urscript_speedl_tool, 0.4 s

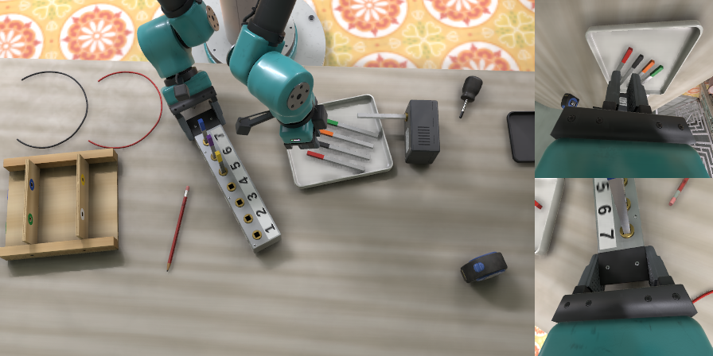R -166 1115 507, 37 60 -71, -89 0 -46, 60. L 43 1049 449, 26 96 -9, 9 7 99, 14. Camera 1140, -3 94 33, 100 3 0

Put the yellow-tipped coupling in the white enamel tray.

speedl(in_tool([0.000, 0.000, 0.000, 0.00, 0.00, 0.00]), a=5) # right
rq_move(120) # right
speedl(in_tool([0.116, -0.020, -0.083, 0.05, 1.34, -0.65]), a=5) # left
rq_move(188) # left
